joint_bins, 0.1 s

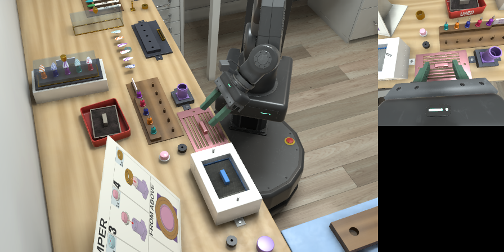R joints -8 14 132 -76 40 -52, 416 -107 65, 39 -58 -72, -83 -55 -1, 58. Torso joints 307. Camera 1238 26 932, -65 -15 -74, -24 97 1

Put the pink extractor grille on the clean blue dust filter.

128 129 128 127 128 129 133 128
